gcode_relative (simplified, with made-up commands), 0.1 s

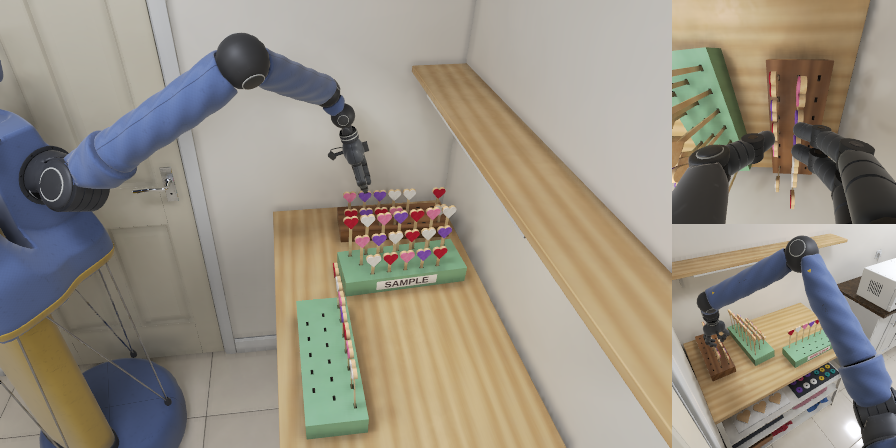R 748 -758 218, 13 -26 -96, 87 50 -2, 22, tips 0 -23 177, 15 21 178, -15 21 178. Base. Camera -530 -1324 1119, 70 37 -61, 47 -88 0

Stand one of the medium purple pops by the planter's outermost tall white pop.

G91 G1 X7.1 Y2.3 Z-3.5 A0.1 B0.3 C0.8 S22.0
